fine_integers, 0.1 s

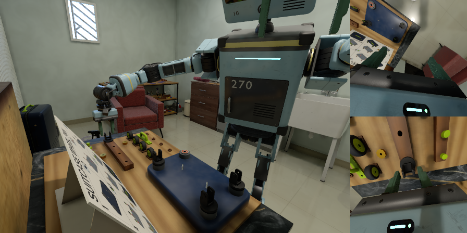R 467 -611 84, 0 0 -100, 95 -30 0, 45. L 485 117 513, 0 0 -100, 0 100 0, 110. Base. Camera 927 125 439, -79 -53 -31, -56 83 3
46652,-61114,8397,-25355,-18513,-7,4535,48473,11689,51256,-38,31403,-29,11000,0,0,0

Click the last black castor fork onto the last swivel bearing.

46651,-61114,6197,-25346,-18530,-13,4535,48447,11688,51266,-39,31405,-28,11000,0,-1,0
